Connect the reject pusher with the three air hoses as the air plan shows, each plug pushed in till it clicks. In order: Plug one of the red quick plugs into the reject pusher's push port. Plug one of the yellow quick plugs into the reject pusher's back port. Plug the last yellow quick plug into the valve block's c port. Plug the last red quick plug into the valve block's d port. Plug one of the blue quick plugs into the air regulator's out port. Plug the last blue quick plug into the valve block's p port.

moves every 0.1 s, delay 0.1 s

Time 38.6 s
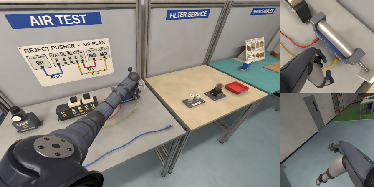C539 R632531236560557555567500426096t515488623i521606624m504606625r487607622l472604602e591505149 L493634417550575543584446497014t517474607i517432608m507457574r490460566l479461560e448606331 E537538

L497479480508522503500
L495482476508523503500
L494483473508523503500e459494486
L493484471507522503500
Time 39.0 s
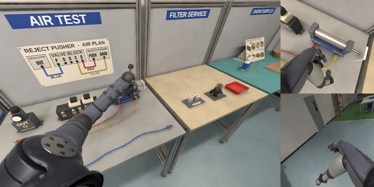C539 R632531236560557555567500426096t515488623i521606624m504606625r487607622l472604602e591505149 L492625408559574533580453463014t517474607i517432608m507457574r490460566l479461560e433606327 E537538

L492485471507522504500
L493485471508523504500
L493484471508523503500
L493485470507522503500
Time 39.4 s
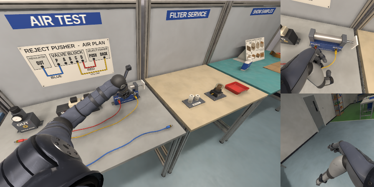C539 R632531236560557555567500426096t515488623i521606624m504606625r487607622l472604602e591505149 L489618395564574521565463433014t517474607i517432608m507457574r490460566l479461560e416602320 E537538

L494485470507522504500
L494484471508523504500
L494484471508523503500
L494485470507523503500
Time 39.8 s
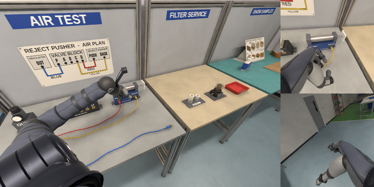C539 R632531236560557555567500426096t515488623i521606624m504606625r487607622l472604602e591505149 L487612383564576510544474414014t517474607i517432608m507457574r490460566l479461560e402595311 E537538

L494485471507522504500
L494486474507520503500
L495489478505517503500
L497493484504512502500
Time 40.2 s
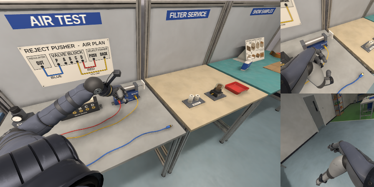C539 R632531236560557555567500426096t515488623i521606624m504606625r487607622l472604602e591505149 L484605369561579496510488401014t517474607i517432608m507457574r490460566l479461560e396595302 E537538

L498495491502508501500
L499498496
L500500499500501500500
hold
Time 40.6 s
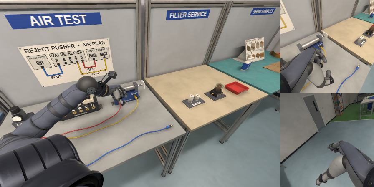C539 R632531236560557555567500426096t515488623i521606624m504606625r487607622l472604602e591505149 L483603363558581492497492400014t517474607i517432608m507457574r490460566l479461560e395596298 E537538

L500500500
hold
B500500504
B499500510
B498500519
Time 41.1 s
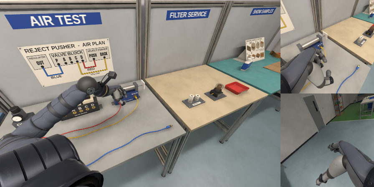C539 R632531236560557555567500426096t515488623i521606624m504606625r487607622l472604602e591505149 L483603363559581492497492400014t517474607i517432608m507457574r490460566l479461560e395596298 E537538

B497500526
L498500500 B497500533
R499500501 B496500540
B495500547
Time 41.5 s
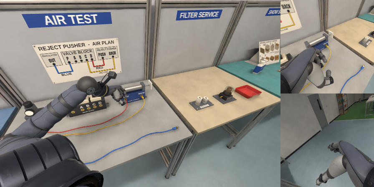C539 R632531236560557555567500426096t515488623i521606624m504606625r487607622l472604602e592505150 L483603363559581492497492400014t517474607i517432608m507457574r490460566l479461560e394596297 E537538

B495500553
L499499499 B495500558
R500499500 B494500563
B493500568
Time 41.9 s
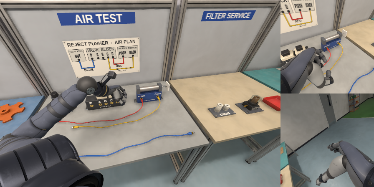C539 R632531236560557555567500426096t515488623i521606624m504606625r487607622l472604602e593505152 L482603363559581492497492400014t517474607i517432608m507457574r490460566l479461560e393596295 E537538

B493500573
R499500500 L499500500 B492499576
B492499579
B492499581
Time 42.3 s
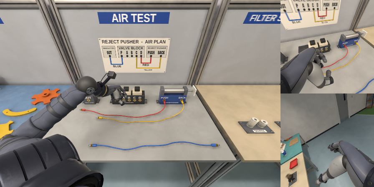C539 R632531236560557555567500426096t515488623i521606624m504606625r487607622l472604602e591504150 L482603363559581492497492400014t517474607i517432608m507457574r490460566l479461560e395597298 E537538

B492499583
B491499584
B491499584
B492499584
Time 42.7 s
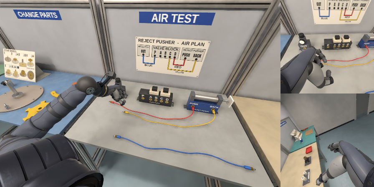C539 R632531236560557555567500426096t515488623i521606624m504606625r487607622l472604602e593504152 L482603363559581492497492400014t517474607i517432608m507457574r490460566l479461560e392597294 E537538

B492499583
B492499580
B492499577
B493499575
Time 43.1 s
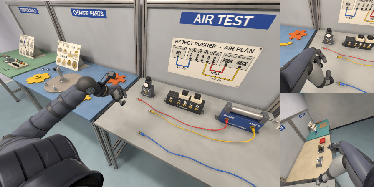C539 R632531236560557555567500426096t515488623i521606624m504606625r487607622l472604602e591504150 L482603363559581492497492400014t517474607i517432608m507457574r490460566l479461560e395597297 E537538

B493499571
B494499566
B494499561
B494499557
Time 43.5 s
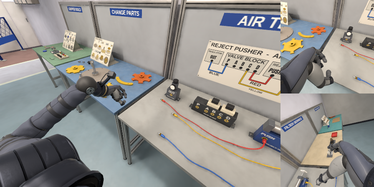C539 R632531236561557555567500426096t515488623i521606624m504606625r487607622l472604602e591504150 L482603363559581492497492400014t517474607i517432608m507457574r490460566l479461560e395597298 E537538

B495500551
B496500544
R501500499 L501500500 B497500537
L502500500 B497500530
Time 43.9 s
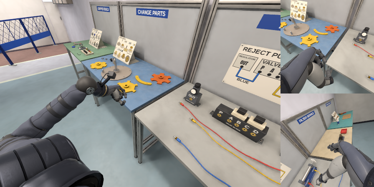C539 R632531236561557555567500426096t515488623i521606624m504606625r487607622l472604602e592504150 L482603363559581492497492400014t517474607i517432608m507457574r490460566l479461560e395597298 E537538

B498500523
R500500499 B498500516
L501500500 B499500509
R500500499 B501500506
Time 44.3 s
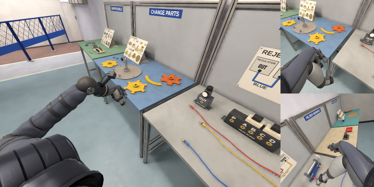C539 R632531236561557555567500426096t515488623i521606624m504606625r487607622l472604602e591505149 L482603363559581492497492400014t517474607i517432608m507457574r490460566l479461560e395596298 E537538

B503500512
B506500526
B509500540
R500500503 L499501501 B512500552
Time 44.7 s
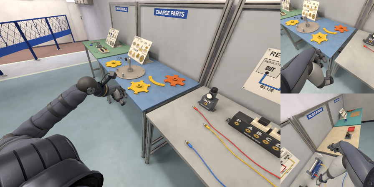C538 R632531236560557555567500426096t515488623i521606624m504606625r487607622l472604602e591505150 L483602364559581492497492400014t517474607i517432608m507457574r490460566l479461560e395596299 E537538

L498501501 B514500561
R499500502 B516501569
B517501574
R500500501 B518501576
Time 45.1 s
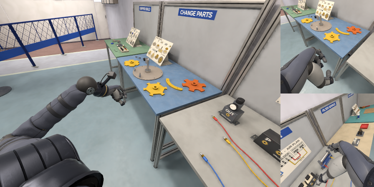C539 R632531236560557555568500426096t515488623i521606624m504606625r487607622l472604602e594505153 L482603363559581492497492400014t517474607i517432608m507457574r490460566l479461560e393597296 E537538

B517501575
B517501573
B515501567
B513501558
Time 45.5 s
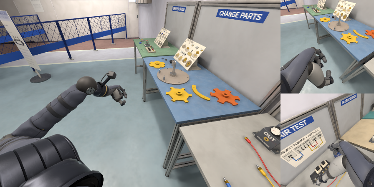C539 R632531236560557555567500426096t515488623i521606624m504606625r487607622l472604602e591504150 L482603363559581492497492400014t517474607i517432608m507457574r490460566l479461560e395597298 E537538

R499499498 B511500547
L500499499 B509500534
R500500498 B505500522
L501499499
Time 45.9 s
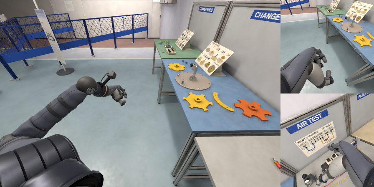C539 R632531236561557555567500426096t515488623i521606624m504606625r487607622l472604602e592504151 L482603363559581492497492400014t517474607i517432608m507457574r490460566l479461560e394597297 E537538

R500500497 L501499499
hold
hold
hold
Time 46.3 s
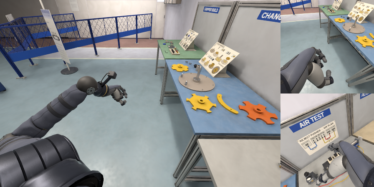C539 R632531236561557555567500426096t515488623i521606624m504606625r487607622l472604602e591505149 L483602363559581492497492400014t517474607i517432608m507457574r490460566l479461560e395596298 E537538

hold
hold
hold
hold
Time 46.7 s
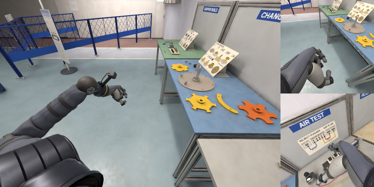C539 R632531236560557555567500426096t515488623i521606624m504606625r487607622l472604602e591505149 L483603363559581492497492400014t517474607i517432608m507457574r490460566l479461560e395596298 E537538

E492501
E471503
E442505
E410508
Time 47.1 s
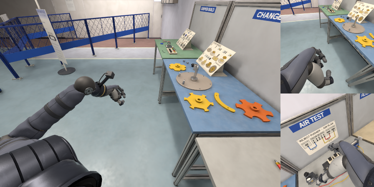C539 R632531240558557557570500429096t515488623i521606624m504606625r487607622l472604602e594505153 L478602363559581494501492400014t517474607i517432608m507457574r490460566l479461560e392596294 E535539

E381510
E360512
E347513
E345514
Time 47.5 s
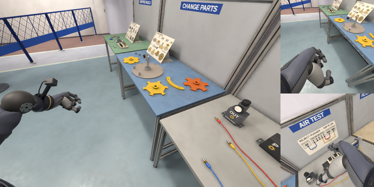C541 R613530297527557577594500467096t515488623i521606624m504606625r487607622l472604602e618504201 L421602339556581520545492411014t517474607i517432608m507457574r490460566l479461560e375595240 E509541

E353513
E371512
E397509
E430506
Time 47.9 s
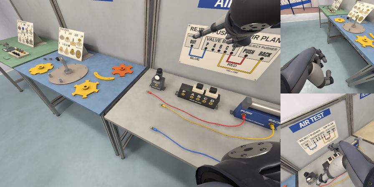C544 R550529351475557578595500530096t515488623i521606624m504606625r487607622l472604602e611503277 L371600268532581550589492456014t517474607i517432608m507457574r490460566l479461560e394594161 E472544

hold
hold
hold
hold
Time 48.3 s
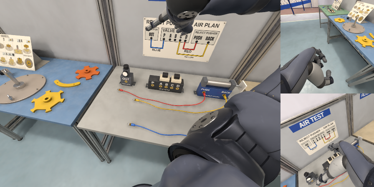C546 R520529359457557570585500552096t515488623i521606624m504606625r487607622l472604602e597502302 L366600237519581556597492478014t517474607i517432608m507457574r490460566l479461560e413594138 E458545

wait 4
Ri498500500m500488501r500494501l500499500
Ri496500500m500457488r500467498l502482507
Ri495500500m502441464r502438474l505451500
Rm502456454r502444453l507437474
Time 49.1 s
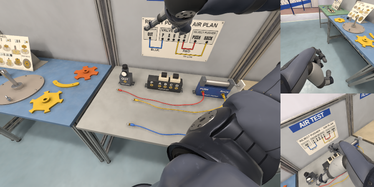C546 R519529359457557570585500552096t515488623i520606624m504599626r487603622l472603603e597502303 L366600236519581556597492479014t517474607i517432608m507457574r490460566l479461560e414594138 E458545

Ri498500500m502480465r503469452l505456455
Rl503484459
Rm500498493
Rl501500496
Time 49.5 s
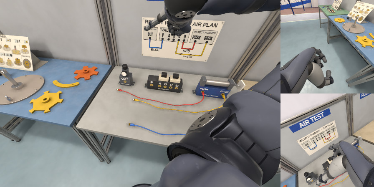C546 R519529359457557570585500552072t515488623i516605624m506544579r490540572l478538567e597502303 L366600236519581556597492479014t517474607i517432608m507457574r490460566l479461560e414594138 E458545

Rm500500497r501500498l500500498
R499501501500499500500l500500498
R498502504499498500500r500500498
R497503507499496499500r500501497e502509510
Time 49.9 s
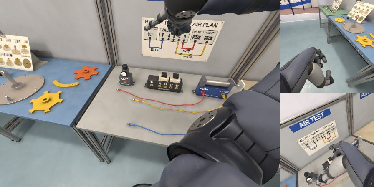C546 R519529359457557570585500553072t515488623i516605624m506544575r490540569l479539561e597503303 L366600236519581556597492479014t517474607i517432608m507457574r490460566l479461560e414594138 E458545

R496504510498495499500r500500498e503514515
R495507513498494500500e504518518
R493509516498492499500r500500499e504522520
R492511518498491499500e504526522
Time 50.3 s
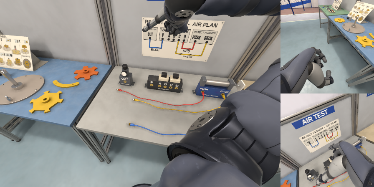C546 R517531363452559565581501559072t515488623i516605624m506544575r490540567l479539560e598508309 L366600236519581556597492479014t517474607i517432608m507457574r490460566l479461560e414594138 E458545

R492513520497490499500e504532524
R492515522497490499500e503536525
R492519524498490498500e502540525
R493523525499490498500e500545524
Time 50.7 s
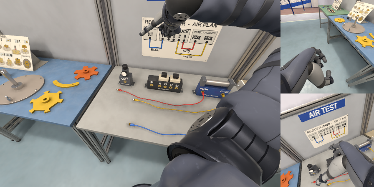C546 R513536371445563554571502570072t515488623i516605624m506544575r490540566l479539560e599521319 L366600236519581556597492479014t517474607i517432608m507457574r490460566l479461560e414594138 E458545

R493527526498490498500e500549522
R493531526498490498500e497554520
R494536525499491497500e495558517
R495541524499491496500
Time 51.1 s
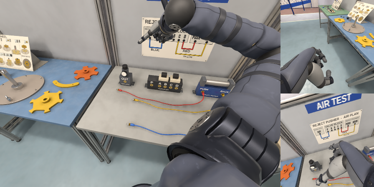C546 R510548382439567543560502580072t515488623i516605624m506544575r490540566l479539560e599542328 L366600236519581556597492479014t517474607i517432608m507457574r490460566l479461560e414594138 E458545

R496545523499492496500
R496549521498493495500e488560503
R496552517498493494500e486559498
R496554514499494494500e485558493
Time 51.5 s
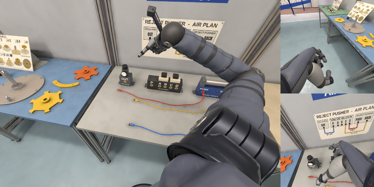C546 R508568392439572534549501587072t515488623i516606624m506544575r490540566l479539560e595568332 L366600236519581556597492479014t517474607i517432608m507457574r490460566l479461560e414594137 E458545

R496557510498494494500e484556488
R496558505498494493500e482552485
R496557501498495493500e481548481
R495555498498496493500e481544479
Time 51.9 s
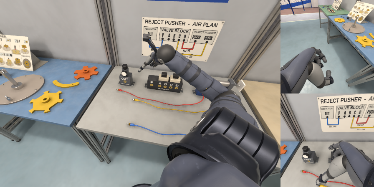C546 R506589396443578526541500591072t515488623i516606624m506544575r490540566l479539560e588592327 L366600236519581556597492479014t517474607i517432608m507457574r490460566l479461560e414594137 E458545

R495552495497496493500e481539479
R495549492497495493500e482534478
R495545490497495493500e483530478
R495540490498496494500e485525480
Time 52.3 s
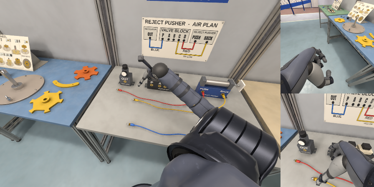C546 R504616394451585518533499594072t515488623i516606624m506544575r490540566l479539560e580610318 L366600236519581556597492479014t517474607i517432608m507457574r490460566l479461560e414594137 E458545

R496534490498497495500e487520482
R496527490498497495500e489516484
R497521492498498496500e491512488
R498515494499498497500e494508491
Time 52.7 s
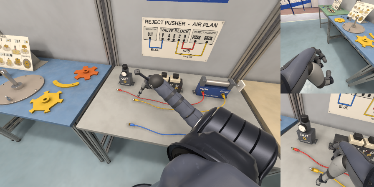C546 R503631389457589513528500596072t515488623i516606624m506544575r490540566l479539560e574619310 L366600236519581556597492479014t517474607i517432608m507457574r490460566l479461560e414594137 E458545

R499509496e497505494
hold
hold
hold
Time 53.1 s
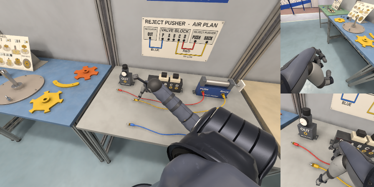C546 R502636387459591511526500597072t515488623i516606624m506544575r490540566l479539560e572621307 L366600236519581556597492479014t517474607i517432608m507457574r490460566l479461560e414594138 E458545

hold
R499505501t500503501i500497501
R498512501t500511501i500489501
R497520501t500511501i500489501
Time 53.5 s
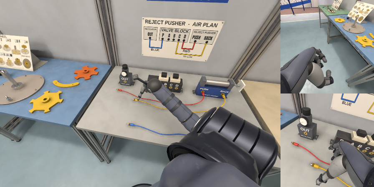C546 R502637388459591511526500597070t515489623i516604624m506544575r490540566l479539560e572621307 L366600236519581556597492479014t517474607i517432608m507457574r490460566l479461560e414594138 E458545

R495525501t500512500i500488498
R494526501t500509497i500487489
R494524501t500511490i500485483
R495518501t501512483i501489485
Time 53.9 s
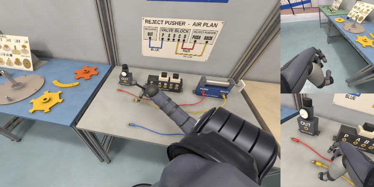C546 R500648388459591511526500597044t515505623i516584619m506544575r490540566l479539560e570624304 L366600236519581556597492479014t517474607i517432608m507457574r490460566l479461560e414594137 E458545

R497511501t500509485i501491492
R498505501t500511491i501490498
R500501500499500500500t501511497i501495500
R500500500t501508499i500495500
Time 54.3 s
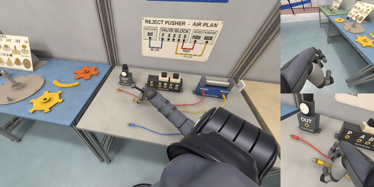C546 R498652389459591511526500597023t516519607i517571607m506544575r490540566l479539560e568625303 L366600236519581556597492479014t517474607i517432608m507457574r490460566l479461560e414594138 E458545

Rt500502499i500498500
R500500500t500499500
Rt500499500
Ri500499500
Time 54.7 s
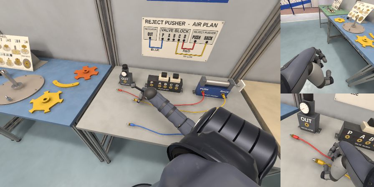C546 R498652389459591510526501597018t517523606i517568608m506544574r490540566l479539560e568625303 L366600236519581556597492479014t517474607i517432608m507457574r490460566l479461560e414594138 E458545

R499501500t500501500
R497503500t500502499i500498499
R495506501t501506498i501494498m500500497r500500498l500501498
R492509501501500500500t500501500i500499500m501500500r499500500l501500500
R491511501t501501501i500501501m500500501r500500501
